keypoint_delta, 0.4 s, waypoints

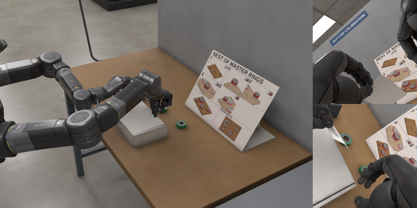R 4 824 1240, 0 100 0, 44 0 90, 21, tips 15 29 124, 24 64 125, 6 65 125, -10 40 66, -22 39 59. L -95 788 1340, 73 53 42, -47 85 -26, 0, tips 16 -42 124, 23 -53 124, 7 -51 125, -11 -43 56, -22 -42 51. Base. Camera 981, 0 54 84, 100 0 0

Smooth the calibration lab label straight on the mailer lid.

R500500500502501504498501496t500500500i500500500m500500500r500500500l500500500 L501501498501500499501500499t501482492i498509496m498510494r500501500l501500500 B500500500
